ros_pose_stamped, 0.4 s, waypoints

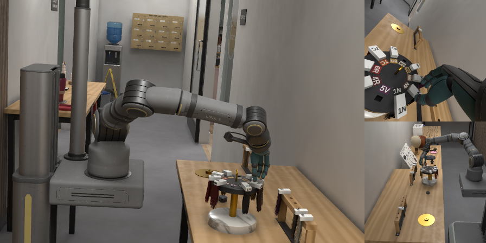R 508 -146 175, 0 4 -100, 59 80 3, 26, tips 12 19 105, 18 59 106, 4 58 105. Base. Camera 146 -1509 594, 9 98 -19, 99 -8 8
pose: {position: {x: 0.5083, y: -0.1462, z: 0.1747}, orientation: {x: -0.313, y: -0.950, z: -0.020, w: 0.007}}
gripper: {position: 0.0264}
thumb: {thumb_x: 0.0123, thumb_y: 0.0195, thumb_z: 0.1048}
index: {index_x: 0.0176, index_y: 0.0585, index_z: 0.1058}
middle: {middle_x: 0.0035, middle_y: 0.0585, middle_z: 0.1050}
base: {forward: 0.0000, left: 0.0000, turn_left: 0.000}

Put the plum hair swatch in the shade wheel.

pose: {position: {x: 0.5169, y: -0.1388, z: 0.1827}, orientation: {x: -0.356, y: -0.934, z: -0.024, w: 0.004}}
gripper: {position: 0.0368}
thumb: {thumb_x: 0.0123, thumb_y: 0.0125, thumb_z: 0.1038}
index: {index_x: 0.0176, index_y: 0.0660, index_z: 0.1048}
middle: {middle_x: 0.0035, middle_y: 0.0660, middle_z: 0.1050}
base: {forward: 0.0000, left: -0.0001, turn_left: 0.000}
